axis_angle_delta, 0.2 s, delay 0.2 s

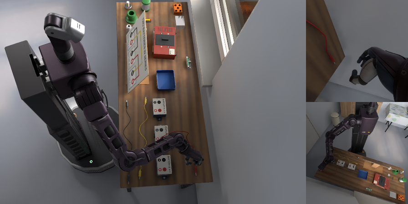R 425 -549 121, -20 -62 -76, 93 -36 5, 13, tips 14 21 90, 14 58 92, 5 37 63, -9 34 56, -18 32 50. Base. Camera 57 -622 1503, 22 31 -92, 90 -43 7

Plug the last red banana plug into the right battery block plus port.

position: 2.8 -1.2 -7.1; rotation: -0.35 -0.69 0.63 0.2; gripper: 1.3; thumb: 0.0 0.0 0.0; index: 0.0 0.0 0.0; middle: 0.0 0.0 0.0; ring: 0.0 0.0 0.0; little: 0.1 0.0 -0.1
